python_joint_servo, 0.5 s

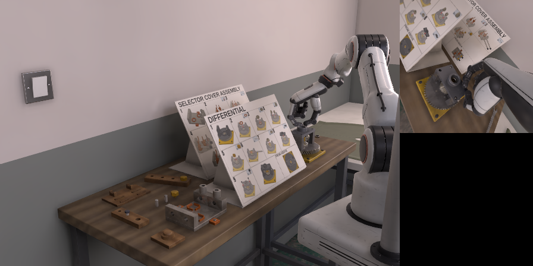R joints 44 47 61 13 88 -125, 636 -374 962, 0 0 -100, 73 68 0, 0, tips 16 55 155, 34 76 157, 9 63 99, -14 59 89, -31 57 80. Torso joints 516. Base. Camera -458 970 1457, 77 -57 -29, -60 -80 -2
arm.servo_j([0.774, 0.826, 1.069, 0.231, 1.535, -2.188])
arm.gripper.move(0.000)
arm.move_thumb(0.016, 0.055, 0.155)
arm.move_index(0.034, 0.076, 0.157)
arm.move_middle(0.009, 0.063, 0.099)
arm.move_ring(-0.014, 0.059, 0.089)
arm.move_little(-0.031, 0.057, 0.080)
torso.move(0.516)
base.move(0.000, 0.000, 0.000)

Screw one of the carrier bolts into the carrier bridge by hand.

arm.servo_j([0.773, 0.830, 1.065, 0.231, 1.534, -2.187])
arm.move_thumb(0.013, 0.051, 0.154)
arm.move_index(0.036, 0.081, 0.157)
arm.move_little(-0.030, 0.057, 0.080)
